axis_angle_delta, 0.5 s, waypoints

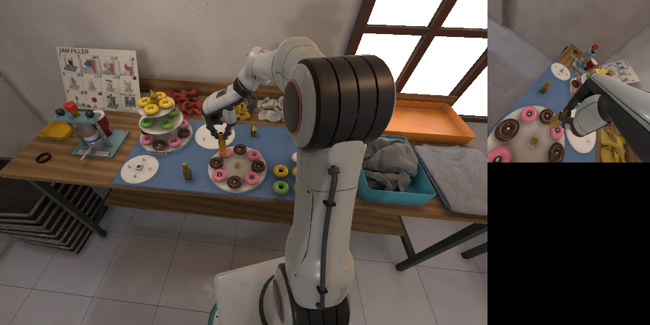R 618 84 178, 1 1 -100, 35 94 1, 2, tips 21 48 177, 23 79 179, 9 64 89, -15 60 80, -31 59 73. Base. Camera 17 138 726, 63 -15 -76, -23 -97 0

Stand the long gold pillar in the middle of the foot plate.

position: -3.5 -5.2 -1.8; rotation: -0.71 0.57 0.41 1.0; gripper: 0.0; thumb: 0.1 1.3 -0.4; index: 0.2 -1.3 -0.5; middle: 0.0 0.0 0.0; ring: 0.0 0.0 0.0; little: 0.1 0.0 0.0
base: 0.0 0.1 0.0
